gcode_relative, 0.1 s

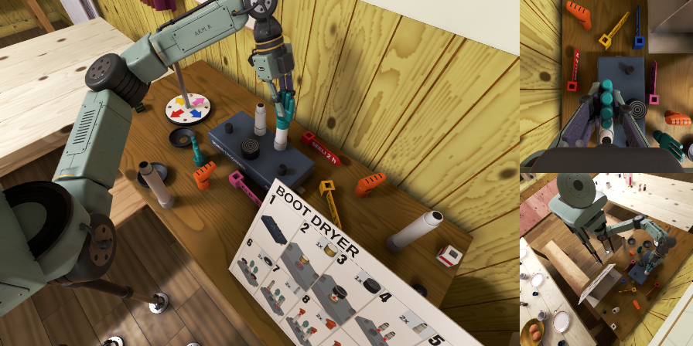R 770 0 215, 1 -39 -92, -100 1 -1, 17. Base. Camera 359 -308 647, 41 39 -82, 71 -71 2

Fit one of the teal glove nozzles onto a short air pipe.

G91 G1 X0.6 Y-0.6 Z-0.7 A0.0 B0.0 C0.0 S7.9
